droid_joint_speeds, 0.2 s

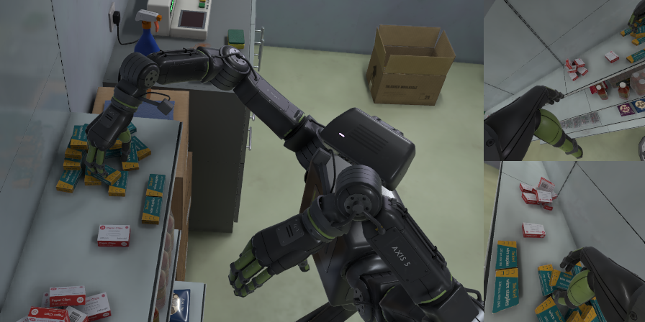R joints 128 35 -99 68 115 -75 2, 562 -163 1307, 0 2 -100, 82 57 1, 47, tips 15 16 125, 24 77 126, 6 77 125, -10 40 66, -22 39 60. L joints 0 138 55 82 125 -100 31, 328 274 1469, 0 0 -100, -100 0 0, 96, tips 15 12 123, 21 -106 124, 4 -106 125, -13 -107 122, -28 -104 102. Torso joints 459. Base. Camera 559 797 2302, -21 -67 -72, -97 22 8

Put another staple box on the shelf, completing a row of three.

[-0.29, -0.19, 0.22, -0.66, 0.27, -0.23, -1.08, 0.51, 0.000, 0.000, 0.000, 0.000, 0.000, 0.000, 0.000, 0.000, 0.000, 0.000, 0.000, 0.000, 0.000, 0.000, 0.000, 0.01, -0.02, 0.00, 0.04, 0.00, 0.01, 0.02, 0.00, 0.000, 0.000, 0.000, 0.000, 0.000, 0.000, 0.000, 0.000, 0.000, 0.000, 0.000, 0.000, 0.000, 0.000, 0.000, 0.007, 0.000, 0.000, 0.00]
